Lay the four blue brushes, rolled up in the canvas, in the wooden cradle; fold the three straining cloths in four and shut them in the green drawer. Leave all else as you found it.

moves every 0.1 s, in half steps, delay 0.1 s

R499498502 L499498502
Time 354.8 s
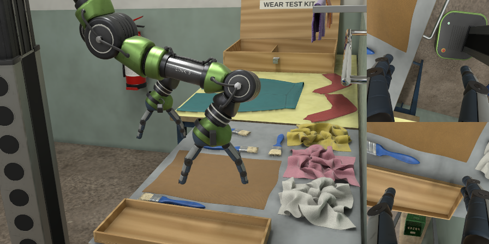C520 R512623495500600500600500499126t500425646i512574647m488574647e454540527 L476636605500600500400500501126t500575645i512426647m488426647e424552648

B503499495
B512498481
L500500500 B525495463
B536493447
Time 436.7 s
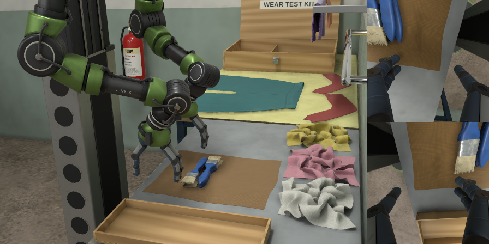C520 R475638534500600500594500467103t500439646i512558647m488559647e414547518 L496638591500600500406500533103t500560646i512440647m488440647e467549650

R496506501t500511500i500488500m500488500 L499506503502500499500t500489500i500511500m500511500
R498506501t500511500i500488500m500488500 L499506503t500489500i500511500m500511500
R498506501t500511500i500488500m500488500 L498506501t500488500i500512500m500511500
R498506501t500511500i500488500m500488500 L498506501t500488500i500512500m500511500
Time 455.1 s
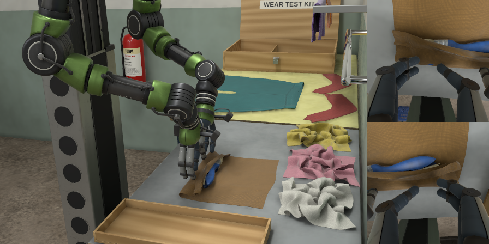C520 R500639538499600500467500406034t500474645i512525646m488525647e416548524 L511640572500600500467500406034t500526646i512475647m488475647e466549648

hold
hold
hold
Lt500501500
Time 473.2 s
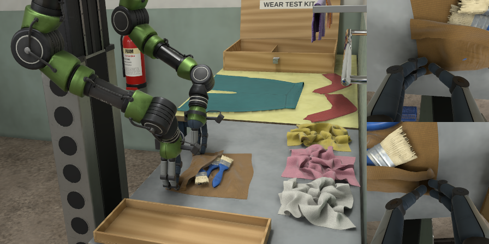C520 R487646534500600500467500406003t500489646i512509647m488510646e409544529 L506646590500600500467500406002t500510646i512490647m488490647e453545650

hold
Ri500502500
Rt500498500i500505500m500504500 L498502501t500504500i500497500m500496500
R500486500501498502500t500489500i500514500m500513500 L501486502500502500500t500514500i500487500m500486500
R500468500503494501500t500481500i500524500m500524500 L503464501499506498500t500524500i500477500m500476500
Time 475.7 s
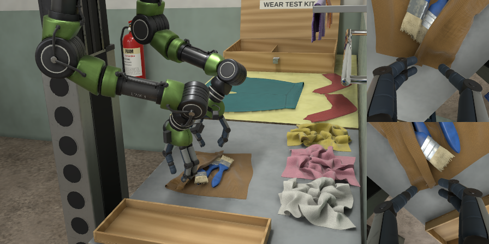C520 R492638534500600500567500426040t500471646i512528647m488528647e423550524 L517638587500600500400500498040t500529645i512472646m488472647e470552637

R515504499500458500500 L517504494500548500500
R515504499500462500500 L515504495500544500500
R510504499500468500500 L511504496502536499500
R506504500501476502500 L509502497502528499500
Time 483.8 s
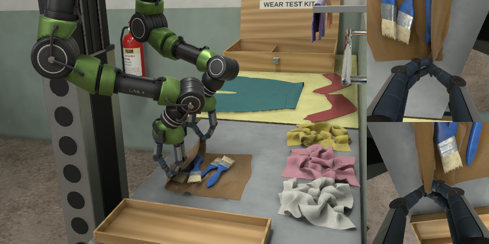C520 R484636534500600500591500459000t500494646i512505648m488501647e421549521 L510633590500600500405500530000t500505646i512495647m488495648e469551642

R476500504500490500500 L461498509500496500500
R476500504500490500500 L459502510501496502500
R474502505500490500500 L458504508501496502500
R476504504500490500500 L458506508498496501500
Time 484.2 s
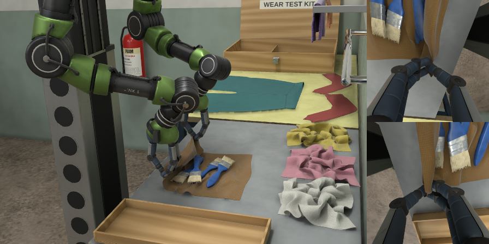C520 R481636535500600500593500464000t500494646i512505648m488501647e418548520 L503633591500600500404500528000t500505646i512495647m488495648e466549646

R476506504500490500500 L460508507498494501500
R476508504500490500500 L461510509
R474510505500490500500 L463514509500494500500
R476512504500490500500 L465518508
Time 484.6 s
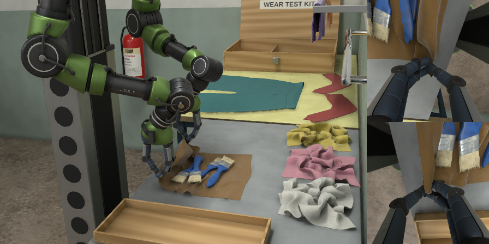C520 R477637536500600500595500469000t500494646i512505648m488501647e416547518 L497634593500600500403500525000t500505646i512495647m488495648e464548651

R476514504500490500500 L465522508500496500500
R478516503500492500500 L467524507500496500500
R477516502500492500500t500524486 L468526505500496500500
R479518501500492500500 L470526506500494500500
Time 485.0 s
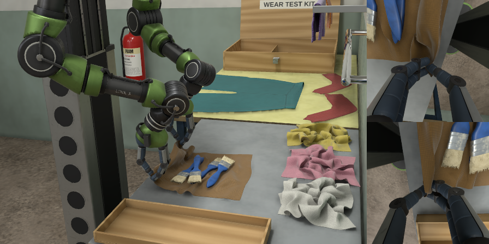C520 R473640536500600500597500474000t500494646i512505648m488501647e414547516 L492637594500600500403500523000t500505646i512495647m488495648e465547654

R482516502500490500500 L472526505
R484516501 L475522507
R486512503500494500500 L480518505498498501500
R490510501500496500500 L486514503
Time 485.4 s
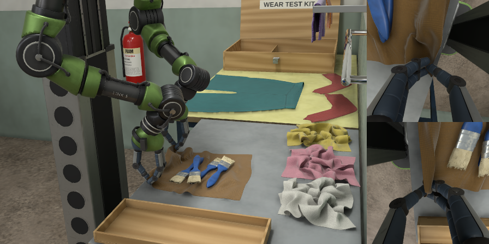C520 R470642536500600500598500479000t500494646i512505648m488501646e414546515 L488641595500600500402500521000t500505646i512495647m488495648e466547657

R494506500 L492508501500498500500
L496504499500498500500
hold
hold
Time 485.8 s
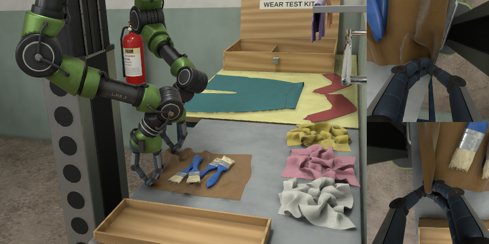C520 R469643536500600500598500480000t500494646i512505648m488501646e414546514 L486643595500600500402500520000t500505646i512495647m488495648e467546658

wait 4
L502500499
hold
hold
hold
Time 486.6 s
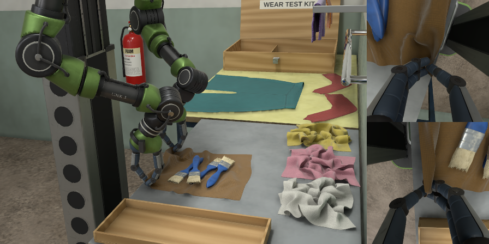C520 R469643536500600500598500480000t500494646i512505648m488501646e413546514 L486643595500600500402500520000t500505646i512495647m488495648e466546657

hold
R502498499 L502494499499500498500
R504494499 L506488498
R509490497499500498500 L510480499498502494500
R511486496499502496500 L514476497498502494500
R513486495 L516472499499504492500
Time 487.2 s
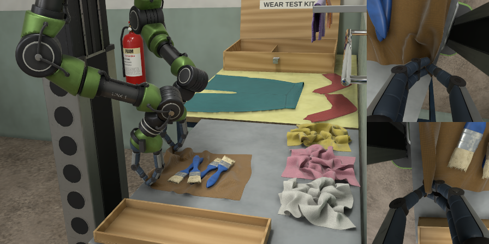C520 R470643536500600500598500480000t500494646i512505648m488501646e413546514 L487642594501600499402501520000t500505646i512495647m488495648e466546658

R513486495499504496500 L518470496499504492500
R515486495499504496500 L518470498499504490500
R514484493498504494500 L518470496497504491500
R514484493 L520470497497502492500
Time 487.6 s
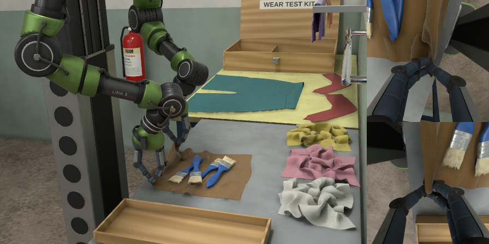C520 R472641535502600499598498478000t500494646i512505648m488501646e413546515 L490637594505600498403506522000t500505646i512495647m488495648e465546659

R514484493499502496500 L520470495497502492500
R514484493499502496500 L520470495497502492500
R517484494499502496500 L520472495497504491500
R517484494498504494500 L520472495499504490500
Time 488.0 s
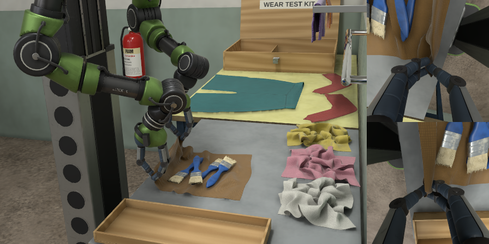C520 R475638534504600498597495477000t500494646i512505648m488501646e412546516 L493632593510599497403510523000t500505646i512496647m488495648e464545660

R519484493 L521472495499504492500
R518482492498504494500 L521474495499504492500
R518482492498504494500 L523474494497504492500
R520482491498504494500 L523474494497504492500
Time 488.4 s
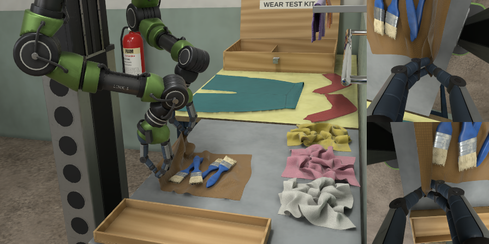C520 R477635533507600498597493475000t500494646i512505648m488501646e412546517 L497628593514599495404515525000t500505646i512496647m488495648e463545661

R523482492498504494500 L523474494499504492500
R523482492498506494500 L523474494499504492500
R523480492498506494500 L523476494499504492500
R523480492500506494500 L523476494497504492500
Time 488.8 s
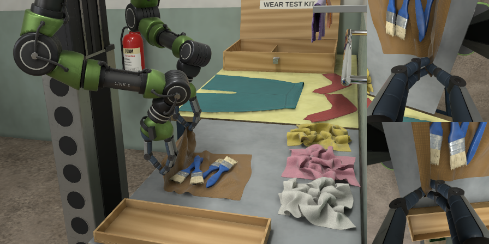C520 R481633532510599496596489473000t500494646i512505648m488501646e412546518 L500624592518598494406519527000t500505646i512496647m488495648e463544661

R522480490500504494500 L523476494499506492500
R522482490500504494500 L525474493499506492500
R522482490498504494500 L523476494499506492500
R521482493498504494500 L523478494
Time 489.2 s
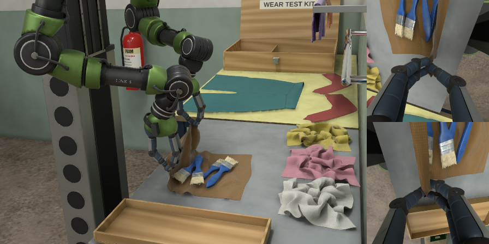C520 R484630531513599496595486470000t500494646i512505648m488501646e412546519 L504620590522597493407523529000t500505646i512496647m488495648e462545660

R519484493499504496500 L520480495498504494500
R515486495499504496500 L517484494498502494500
R511490496 L512488498
L508492497
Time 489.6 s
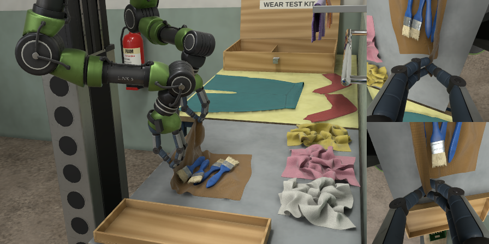C520 R488627529516599495593484468000t500494646i512505648m488501646e413546520 L508617590525596492409526531000t500505646i512496647m488495648e462545659

R504498499
hold
hold
hold
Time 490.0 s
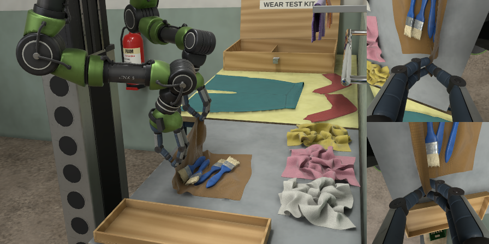C520 R489626529516599494593483468000t500494646i512505648m488501646e413546520 L509616589526596491409528531000t500505646i512496647m488495648e462545659

R492502501 L492502503
R486506503501500502500 L487508505501500502500
R479510505501498504500 L477514508502500506500
R473512507502498506500 L473518507503500508500
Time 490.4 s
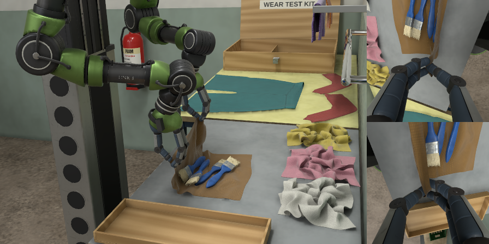C520 R488627529516599494593483468000t500494646i512505648m488501646e413546520 L508616589526596491409527531000t500505646i512496647m488495648e462545659

R469514509502498506500 L469520509503498508500
R467516509502498506500 L467522509503498508500
R467516509502498506500 L465522510503498508500
R467516509502498506500 L465522510501498508500
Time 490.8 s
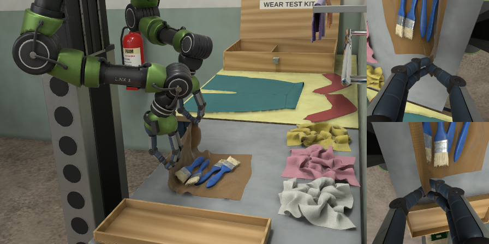C520 R484629530513599495594486469000t500494646i512505648m488501646e411546519 L504619591522597493408523531000t500505646i512496647m488495648e463544661

R467516509502498506500 L467522509501498510500
R467516509502498506500 L467524509501498510500
R467516509502498506500 L469524509503498509500
R468518507502498506500 L469524509503498508500
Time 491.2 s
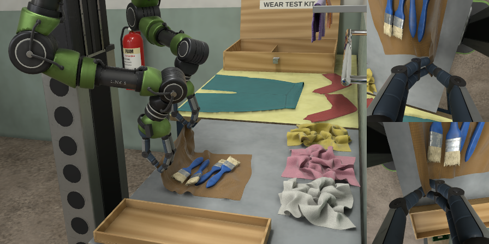C520 R478631532510599497595489470000t500494646i512505648m488501646e409545518 L498623592518598494406519530000t500505646i512496647m488495648e463544662

R468518507502498506500 L469526509503498508500
R470518506502498506500 L469526509503498508500
R473516507 L469528509503500508500
R473516507501498504500 L469528509503500508500
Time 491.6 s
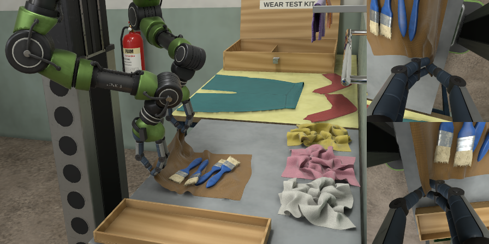C520 R473634533507600498595493471000t500494646i512505648m488501646e408544516 L493627593514599496405514529000t500505646i512496647m488495648e465544664

R475516507501498504500 L471528508501500508500
R474518505 L471528508501498508500
R474518505501500504500 L473528507503498508500
R474516505501500504500 L473530507503500508500
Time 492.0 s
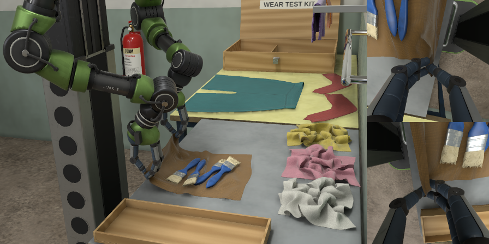C520 R469637534505600498596495471000t500494646i512505648m488501646e407544514 L488632595509600497405510529000t500505646i512496647m488495648e466544664

R475516507501500504500 L473530507503500508500
R475518507501498504500 L473530507503500508500
R475518507501498504500 L473530507503498508500
R476518504501498504500 L475530509
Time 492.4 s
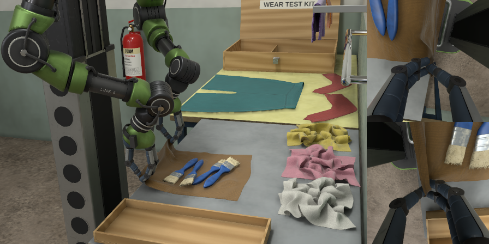C520 R465640535503600499596497471000t500494646i512505648m488501646e407543513 L484636596506600498404506529000t500505646i512496647m488495648e469544664

R478516503501500504500 L475528509502498506500
R480514505 L477526508502500506500
R482510504 L483520506502500506500
R486508503501500502500 L487516505
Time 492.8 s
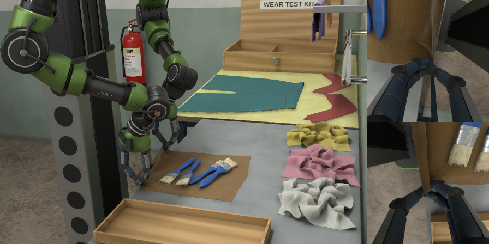C520 R462642536501600499596499472000t500494646i512505648m488501646e407543511 L480641597502600500404502528000t500505646i512496647m488495648e471545664

hold
hold
hold
hold
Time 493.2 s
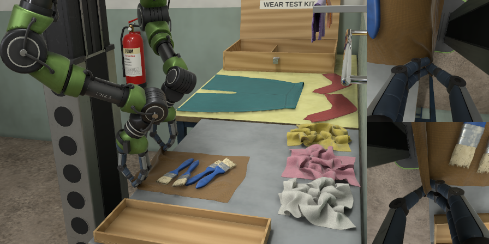C520 R460643536500600500596500472000t500494646i512505648m488501646e406543510 L478643598501600500404501528000t500505646i512495647m488495648e472545664

R500500500
hold
R500502500
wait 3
Ri500479489 L498500501t500476486
Rt500514491i500488493m500493495 Lt500486491i500509494m500510493
R496500501t500494498i500507498m500511500 L496500501t500506498i500492499m500491499
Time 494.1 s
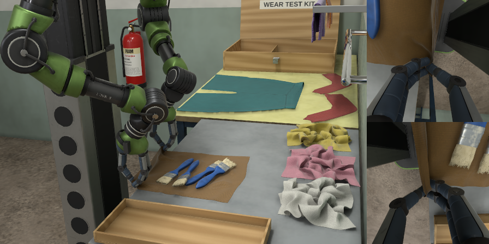C520 R460644536500600500596500472000t500494646i512505648m488501646e407543510 L478643598501600500404501528000t500505646i512495647m488495648e472545664

R494500502t500485499i500515498m500522501 L494500502t500516499i500486499m500485499
R492500503t500483501i500519500m500520501 L492500503t500523501i500480500m500480500
R492498503t500483501i500517500m500518500 L492500503i500483500m500484500
R492498503t500491501i500509501m500509500 L492500503t500509501i500490501
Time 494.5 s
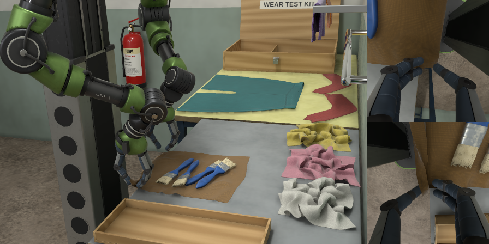C520 R459644537500600499596499472023t500480645i512520646m488520647e406543510 L477643598501600500404501528025t500523645i512480646m488480646e472545664

R492498503 L491498503t500502500m500497500
R492500503t500499500 L491498503
R492500503
L494500502
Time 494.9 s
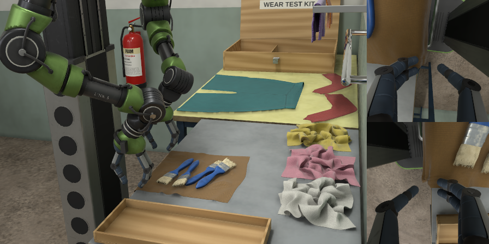C520 R458644537500600500596499472036t500473646i512526647m488526647e406542508 L476643598501600500404501528036t500527645i512473647m488474646e473544665

R496498501 L496498501
R498494501 L498494501
R498488501 L500488500
R500478500 L500478500
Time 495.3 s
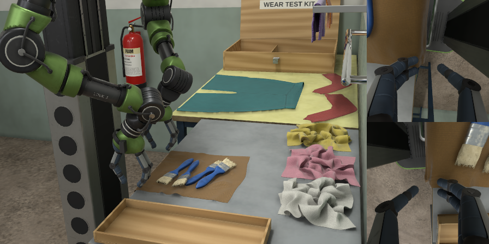C520 R457643537500600500596499472036t500473645i512526647m488526647e406542507 L475642599501600500404501528036t500527645i512473647m488474646e474544666

R502470499 L502470499
R504464499 L504466499
R506464498 L508464497
R509466497 L509466497
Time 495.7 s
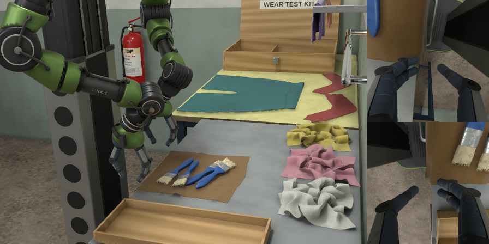C520 R458639537500600500596499472036t500473645i512526647m488526647e404541507 L476638599501600500404501528036t500527645i512473647m488474646e473543668

R509472497 L509470497
R508482497 L508480497
R504490499
R502496499
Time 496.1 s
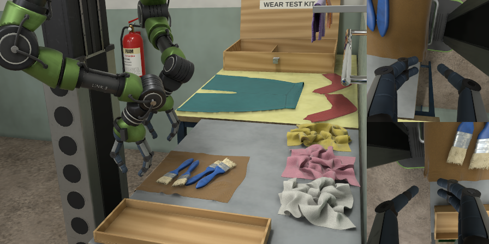C520 R459634537500600500596499472036t500473645i512526647m488526647e402540508 L477634598501600500404501528036t500527645i512473647m488474646e471543668

hold
hold
hold
hold
